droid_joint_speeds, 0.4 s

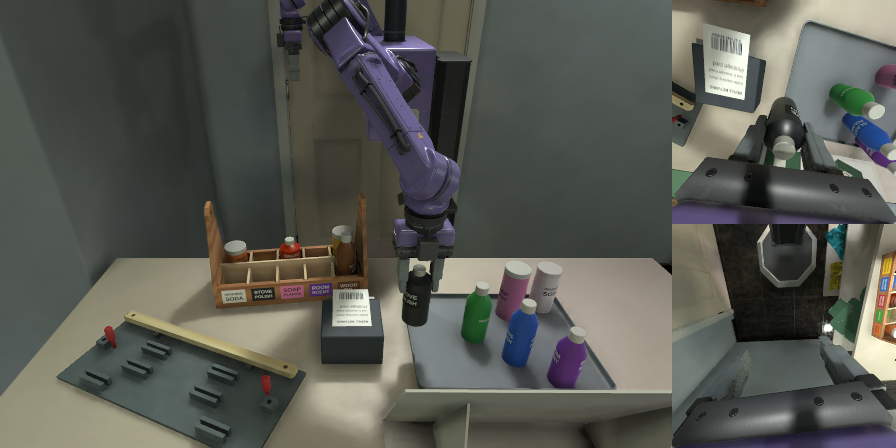R joints 156 25 60 115 -7 -91 86, 345 -48 421, 0 0 -100, -13 99 0, 94. L joints 137 40 -85 103 71 -58 -20, 65 681 175, 0 1 -100, -100 -4 0, 48. Torso joints 823. Base. Camera 206 1292 640, 1 -87 -49, -100 -1 -1

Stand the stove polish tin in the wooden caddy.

[0.00, 0.00, 0.00, 0.00, 0.00, 0.00, 0.00, 0.00, -0.07, -0.63, 0.37, 0.37, -0.02, 0.06, 0.33, 0.60, -0.001, 0.000, 0.000, 0.000]
